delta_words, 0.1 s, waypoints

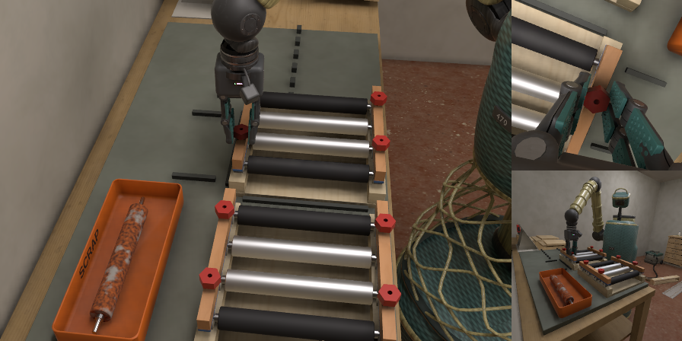R -29 686 836, 0 100 -1, -100 0 6, 27. Base. Camera 814, 0 69 73, 100 0 0

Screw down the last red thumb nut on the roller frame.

R right 0 ccw 1 close 4 B500500500
